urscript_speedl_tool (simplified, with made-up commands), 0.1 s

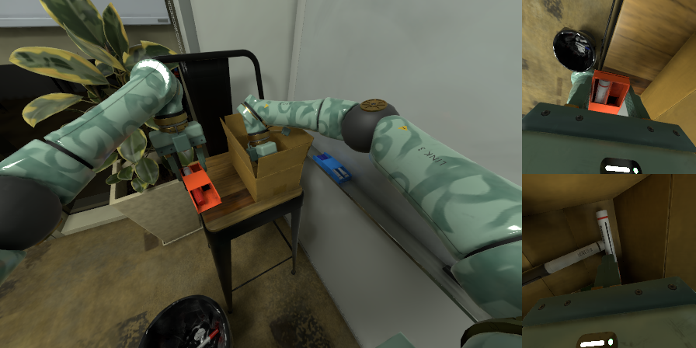R 26 396 402, 23 91 -34, 42 -41 -81, 0. L -187 315 348, 11 98 -16, 84 0 54, 55. Base. Head -20 43. Camera 1202, 0 68 73, 100 0 0

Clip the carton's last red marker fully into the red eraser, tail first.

right: speedl(in_tool([-0.060, 0.020, -0.064, 0.23, -0.50, -0.02]), a=5)
right: rq_move(206)
left: speedl(in_tool([0.000, 0.000, 0.000, 0.00, 0.00, 0.00]), a=5)
left: rq_move(153)
set_base([0.000, 0.000, 0.00])
set_head([0.00, 0.00])
